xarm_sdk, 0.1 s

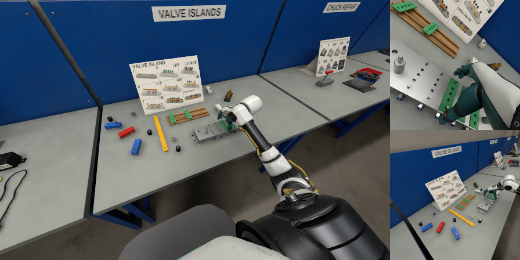R 497 -402 50, 1 0 -100, 100 -1 1, 96, tips 15 -9 124, 24 102 125, 6 103 126, -10 41 59, -22 41 53. Base. Head -23 46. Camera 87 -37 571, 61 -27 -74, -39 -92 1
arm.set_servo_cartesian([497.1, -401.8, 50.1, 179.6, 0.0, 89.3])
arm.set_gripper_position(848)
arm.move_thumb(15.2, -8.6, 124.1)
arm.move_index(24.0, 101.6, 125.4)
arm.move_middle(6.4, 102.7, 125.6)
arm.move_ring(-9.7, 40.8, 59.2)
arm.move_little(-21.9, 40.6, 53.4)
base.move(0.0, 0.0, 0.0)
head.move(-23.0, 45.5)

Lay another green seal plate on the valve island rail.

arm.set_servo_cartesian([519.6, -383.4, 68.6, 179.6, 0.0, 89.3])
arm.set_gripper_position(850)
arm.move_thumb(15.0, -8.8, 123.9)
arm.move_index(23.9, 102.9, 125.6)
arm.move_middle(6.4, 103.9, 125.5)
arm.move_ring(-9.7, 40.3, 64.0)
arm.move_little(-21.9, 40.6, 56.4)
base.move(0.0, 0.2, 0.0)
